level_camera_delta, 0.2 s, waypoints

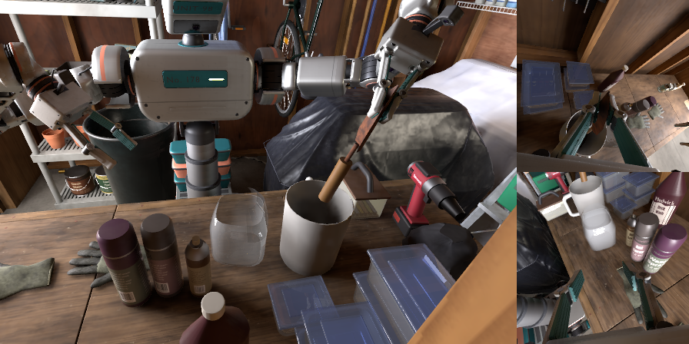R -313 368 575, 71 69 -13, -18 0 -98, 75. L 239 197 488, -41 60 -69, -91 -33 26, 12. Camera 642, 3 58 81, 100 -5 0

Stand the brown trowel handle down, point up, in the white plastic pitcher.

R501500501500500501500 L503612499500500500488
